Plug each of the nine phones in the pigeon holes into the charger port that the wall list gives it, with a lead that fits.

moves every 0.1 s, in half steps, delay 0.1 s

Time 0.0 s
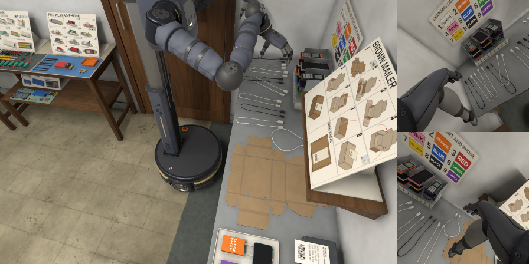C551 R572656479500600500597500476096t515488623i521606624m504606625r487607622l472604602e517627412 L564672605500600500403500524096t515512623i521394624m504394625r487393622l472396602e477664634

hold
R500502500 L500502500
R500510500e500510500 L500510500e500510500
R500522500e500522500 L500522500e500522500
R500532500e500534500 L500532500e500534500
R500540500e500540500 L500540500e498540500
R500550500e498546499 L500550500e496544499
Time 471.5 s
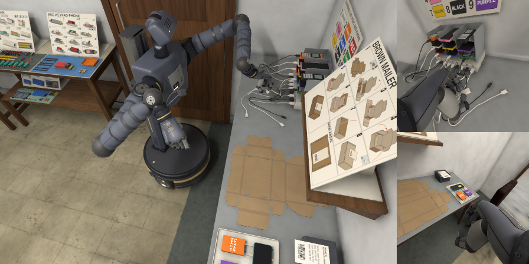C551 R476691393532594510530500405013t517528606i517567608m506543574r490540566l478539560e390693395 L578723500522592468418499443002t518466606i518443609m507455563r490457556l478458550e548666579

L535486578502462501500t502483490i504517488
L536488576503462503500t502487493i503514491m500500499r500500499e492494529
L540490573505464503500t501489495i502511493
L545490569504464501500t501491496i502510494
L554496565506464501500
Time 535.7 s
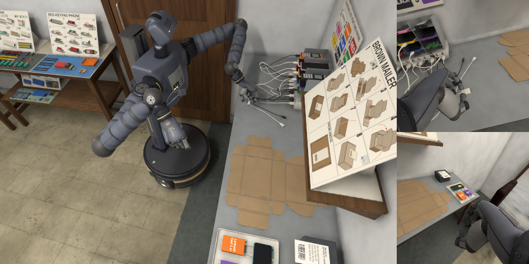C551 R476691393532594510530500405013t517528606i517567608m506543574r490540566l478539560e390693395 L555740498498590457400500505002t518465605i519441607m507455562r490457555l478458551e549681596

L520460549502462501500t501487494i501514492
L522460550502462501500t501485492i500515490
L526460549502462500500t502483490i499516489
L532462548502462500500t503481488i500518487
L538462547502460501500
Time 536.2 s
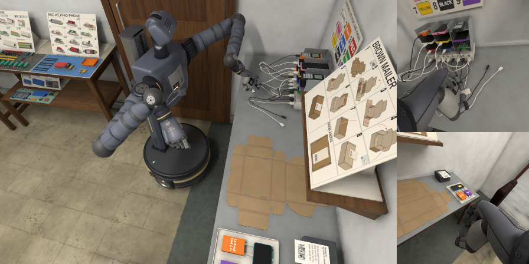C551 R476691393532594510530500405013t517528606i517567608m506543574r490540566l478539560e390694395 L562729511513590459405500470001t516465606i520442608m507455563r490457555l478458551e546675601

L540464546502460501500i503518487
L542466548502462500500t505481488
L544466547502462500500e493484506
L544464547502462501500t504484491i503515490m500500499e493482504
L544464545502462501500t503487493i502512492e494484501
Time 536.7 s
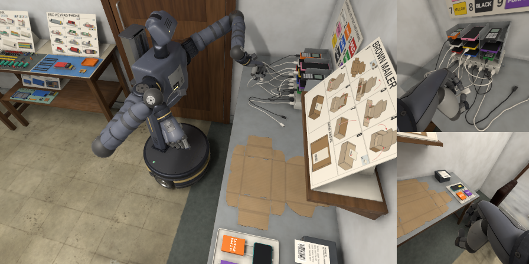C551 R476691393532594510530500405013t517528606i517567608m506543574r490540566l478539560e390693395 L574720524525591468422500438002t517465606i519442608m507455563r490457555l478458551e544672603

L547468542502462500500t502491495i502509495
L550472538504462499500
L555478532506462501500e501472471
L561484525507462503500e502464458
L565488515509462502500t501490495i501509494e504464446
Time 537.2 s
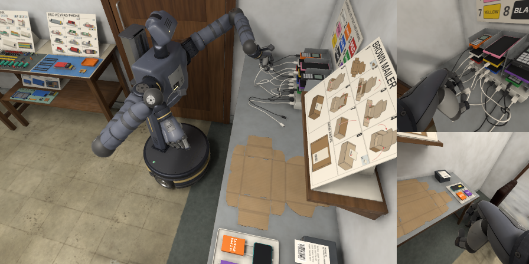C551 R476691393532594510530500405013t517528606i517567608m506543574r490540566l478539560e390693395 L588712535534592481448502415002t518465606i519442608m507455562r490457555l478458551e543667601

L568494511511464504500t501491495e509474434
L570494510511464504500t501490495
L570496510509464504500
L575502505509470504500t502487493i502511493m500500501
L580506498507476503500t502485492i503513492
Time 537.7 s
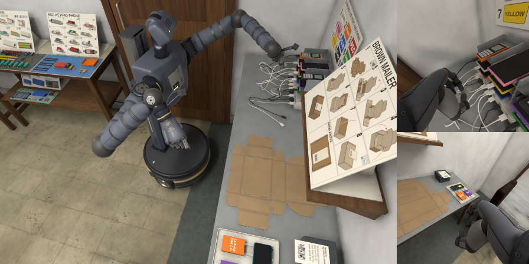C551 R476691393532594510530500405013t517528606i517567608m506543574r490540566l478539560e390693395 L607711538533595501479508403002t518465607i518442608m507455562r490457555l478458551e546662584

L570510494504486501500t502484490i503514490
L555510491t502482489i503516490
L530506495500500498500t503480487i504517488
L510502500
Lt503481489i503517489
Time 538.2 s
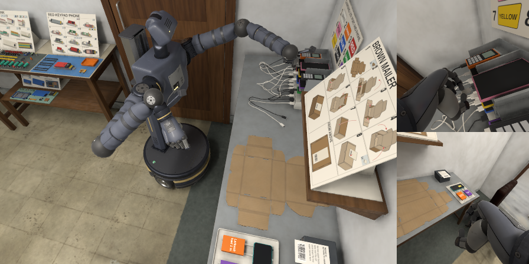C551 R476691393532594510530500405013t517528606i517567608m506543574r490540566l478539560e390693395 L621713537531595506488511401002t519465607i519442608m507455563r490457555l478458551e549667568

Lt502485492i503513492m500499499
L500500500500502498500t501490494i502509495
L502498500500510500500m500500499
L504498501500520500500
L506496501500524500500
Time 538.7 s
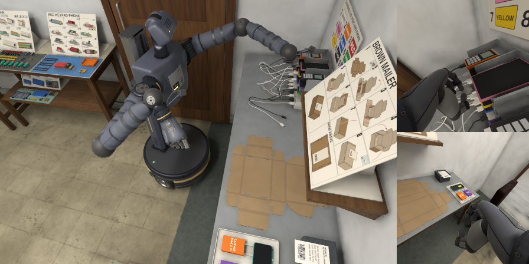C551 R476691393532594510530500405013t517528606i517567608m506543574r490540566l478539560e390693395 L621713537532595505483511402002t518465607i519442608m507455562r490457555l478458551e549667569

L507496503500522500500
L504498501500514500500
hold
hold
L501498498t501489494i501510494m500500501
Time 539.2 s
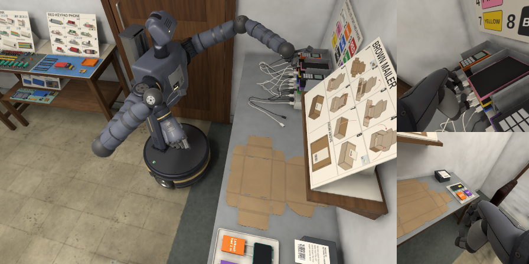C551 R476691393532594510530500405013t517528606i517567608m506543574r490540566l478539560e390693395 L623712537532595501470511405002t518465606i519442608m507455562r490457555l478458551e548666574

Lt501488494
L504500499
hold
L504500499
L506500499t502485492i503513493
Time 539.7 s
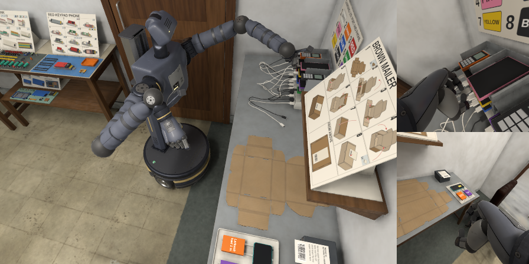C551 R476691393532594510530500405013t517528606i517567608m506543574r490540566l478539560e390693395 L623712537532595501470511405002t518465607i518442608m507455563r490457555l478458551e548666574

L506502499t502483490i503515491
L508502498t503481488i504517489
Lt503479486i504519487
L507502496t504477484i505520485
Lt503476483i505521484
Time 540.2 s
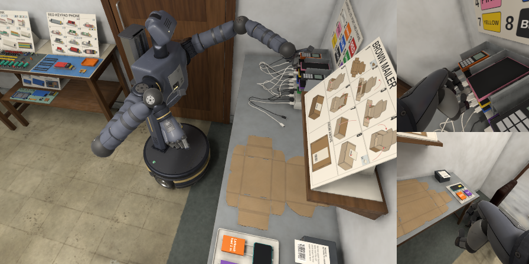C551 R476691393532594510530500405013t517528606i517567608m506543574r490540566l478539560e390693395 L624712537532595501470511405002t518465607i518442608m507455563r490457555l478458551e548666573

hold
L508502498t503476484
hold
hold
L508504498
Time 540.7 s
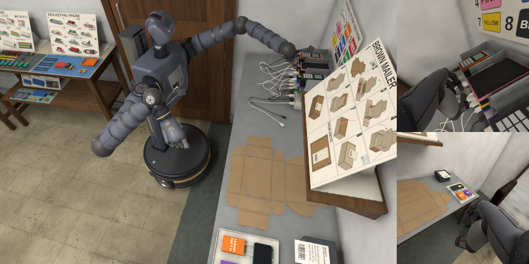C551 R476691393532594510530500405013t517528606i517567608m506543574r490540566l478539560e390693395 L624712536532595501470511405002t518465607i518442608m507455563r490457555l478458551e548666573

L510506498
hold
L512506497
L512506497
L511504495
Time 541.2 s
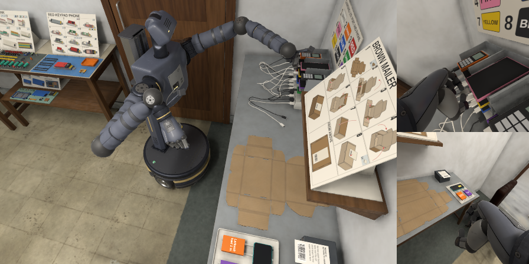C551 R476691393532594510530500405013t517528606i517567608m506543574r490540566l478539560e390693395 L624713536532595501471511405002t517465607i518442608m507455563r490457555l478458551e549667572

hold
hold
L511504493
L513502493
L513502495
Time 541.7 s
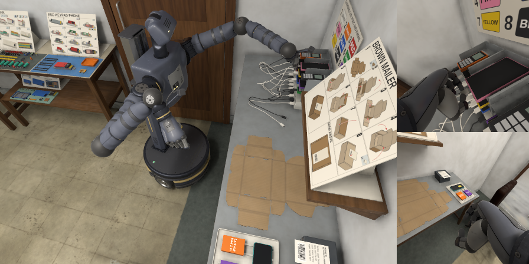C551 R476691393532594510530500405013t517528606i517567608m506543574r490540566l478539560e390693395 L625713536532595501471511405002t516465607i518442608m507455563r490457555l478458551e549667572

L513502495
hold
L510502491
hold
L509504494
